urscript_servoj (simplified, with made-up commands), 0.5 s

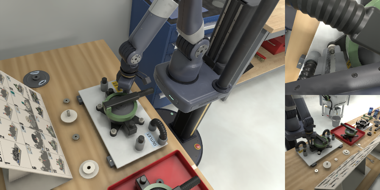R joints -1 29 117 0 34 47, 371 7 34, 0 0 -100, 73 69 0, 12. Torso joints 543. Base. Camera 709 546 740, -42 -53 -74, -86 50 13
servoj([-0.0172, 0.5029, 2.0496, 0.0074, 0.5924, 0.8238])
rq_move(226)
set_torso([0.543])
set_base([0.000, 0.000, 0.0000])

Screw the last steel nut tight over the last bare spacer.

servoj([-0.0170, 0.5016, 2.0550, 0.0085, 0.5839, 1.9825])
rq_move(236)
